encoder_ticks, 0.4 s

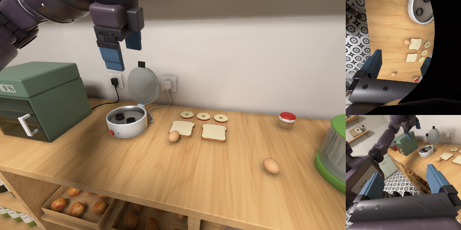R joints 53 40 -6 113 -52 71 -20, 494 -101 408, -28 96 -7, 94 25 -22, 94. L joints 76 94 -37 126 101 -115 7, 444 373 367, 11 30 -95, 69 66 29, 87. Torso joints 242. Camera 338 -24 430, 43 75 -50, 86 -51 -2
2654,2498,1977,3334,1452,2858,1822,94,2910,3121,1628,3484,3196,736,2125,87,242

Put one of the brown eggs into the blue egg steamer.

2657,2499,1977,3335,1453,2857,1824,94,3016,3039,1458,3486,3076,775,1992,87,240
